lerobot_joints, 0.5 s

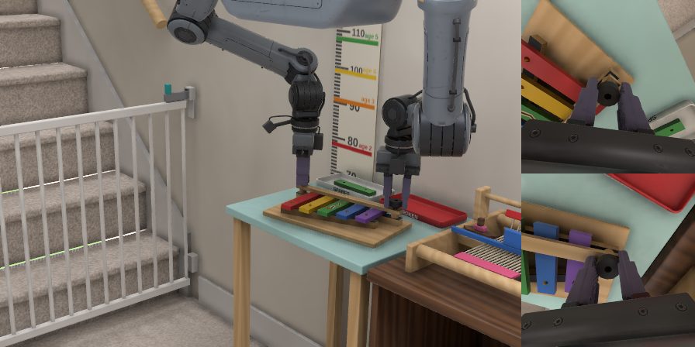R joints 10 -4 -38 78 -56 -86 -119, 342 43 69, 0 0 -100, 54 -84 0, 29. L joints 18 55 -55 104 -65 -40 67, 302 301 70, 0 0 -100, 77 64 0, 29. Torso joints 589. Base. Camera -933 -908 622, 64 71 -30, 74 -67 1
{"right_j1.pos": 9.6, "right_j2.pos": -3.6, "right_j3.pos": -37.5, "right_j4.pos": 78.4, "right_j5.pos": -55.6, "right_j6.pos": -86.4, "right_j7.pos": -119.4, "right_grip.pos": 31, "left_j1.pos": 17.7, "left_j2.pos": 54.8, "left_j3.pos": -55.4, "left_j4.pos": 103.6, "left_j5.pos": -65.2, "left_j6.pos": -40.2, "left_j7.pos": 67.2, "left_grip.pos": 31, "t1.pos": 588.5, "forward.pos": 0.0, "left.pos": 0.0, "turn_left.pos": 0.0}

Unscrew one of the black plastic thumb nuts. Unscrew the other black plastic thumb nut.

{"right_j1.pos": 21.3, "right_j2.pos": -1.4, "right_j3.pos": -48.0, "right_j4.pos": 71.3, "right_j5.pos": -78.2, "right_j6.pos": -75.0, "right_j7.pos": -151.4, "right_grip.pos": 0, "left_j1.pos": 10.3, "left_j2.pos": 51.3, "left_j3.pos": -44.1, "left_j4.pos": 102.8, "left_j5.pos": -68.9, "left_j6.pos": -43.5, "left_j7.pos": 126.6, "left_grip.pos": 0, "t1.pos": 588.6, "forward.pos": 0.0, "left.pos": -0.1, "turn_left.pos": 0.0}
